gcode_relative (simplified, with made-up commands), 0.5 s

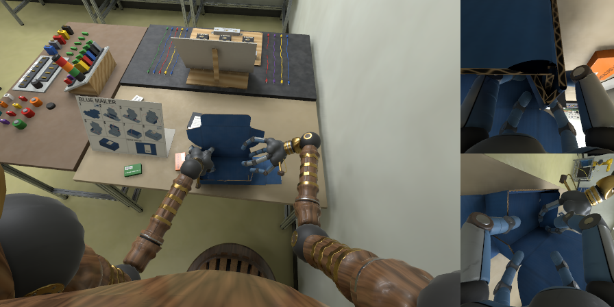R 592 1 127, -14 84 -52, 64 48 61, 92, tips 0 -56 179, 56 0 179, 0 56 179, -56 0 179. L 608 231 49, 62 5 -78, -62 64 -46, 45, tips 0 35 178, 40 -2 179, 0 -30 177, -37 0 179. Base. Camera 101 11 1019, 49 8 -87, 16 -99 0

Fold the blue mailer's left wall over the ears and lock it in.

T1 G91 G1 X-1.6 Y3.5 Z4.0 A-0.4 B0.0 C-0.8 S93.0
T2 G91 G1 X0.0 Y0.0 Z0.0 A0.0 B0.0 C0.0 S44.8
T2 M100 (middle) 0.0 -0.9 0.0
T2 M100 (ring) -0.5 1.0 -0.3
